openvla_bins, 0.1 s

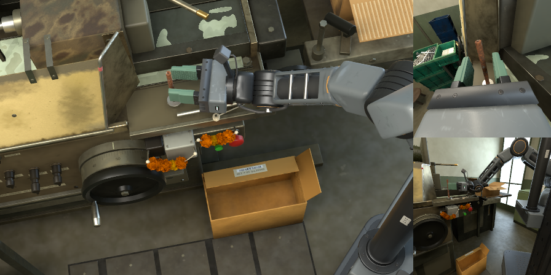R -61 -108 1387, -99 -7 8, 9 -92 38, 39. Camera 2188, -6 -39 -92

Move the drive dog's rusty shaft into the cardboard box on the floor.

125 128 128 128 128 128 71
